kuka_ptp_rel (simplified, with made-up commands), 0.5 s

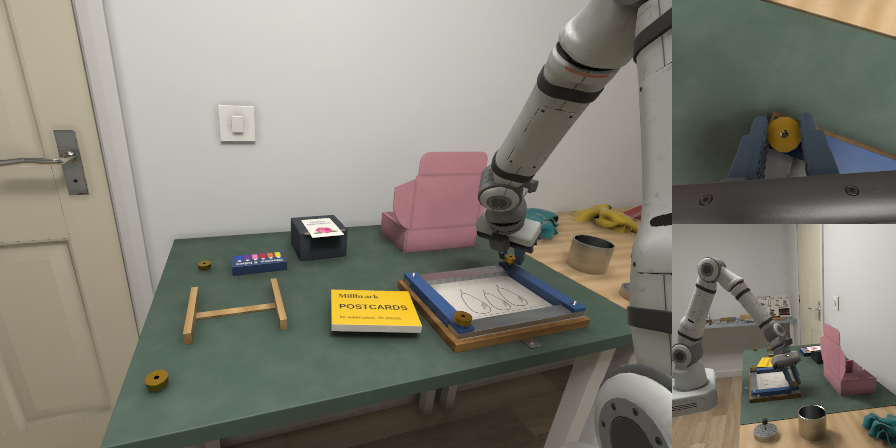R joints 28 20 123 -74 27 -69, 471 -329 59, 17 -59 -79, -96 -28 0, 25. Torso joints 377. Camera 28 327 376, 84 -41 -35, -43 -90 4

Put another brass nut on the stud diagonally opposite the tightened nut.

PTP_REL {A1 0.09, A2 -0.02, A3 0.05, A4 -0.08, A5 -0.18, A6 0.01}
GRIP(41.0)
